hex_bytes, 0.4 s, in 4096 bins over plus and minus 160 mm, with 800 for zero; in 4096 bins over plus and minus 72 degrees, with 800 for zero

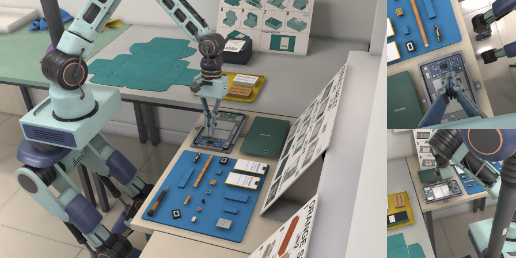R -10 827 1184, -8 98 -20, -91 1 41, 0. Base. Camera 1642, -4 57 82, 100 8 0

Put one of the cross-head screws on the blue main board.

7FD80B8027F57F67FFE42800800800
